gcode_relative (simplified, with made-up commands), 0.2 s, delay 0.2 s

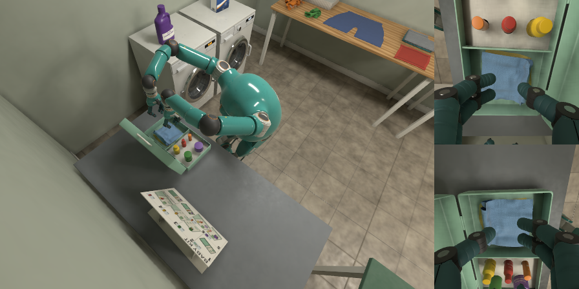R 541 -165 973, 2 6 -100, -89 -45 -4, 28, tips 0 -23 145, 12 22 147, -12 22 146. L 485 -46 974, 5 -1 -100, 90 43 4, 28, tips 0 23 145, 12 -22 146, -12 -22 146. Base. Camera 589 702 1967, -25 -45 -86, -91 42 5

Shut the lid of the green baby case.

T1 G91 G1 X-3.7 Y-23.9 Z1.2 A0.0 B0.0 C0.0 S27.8
T2 G91 G1 X3.2 Y7.3 Z24.3 A0.9 B-1.2 C0.0 S23.6
T2 M100 (thumb) 0.0 -4.1 -1.0
T2 M100 (index) 0.0 3.1 -0.9
T2 M100 (middle) 0.0 3.1 -0.9
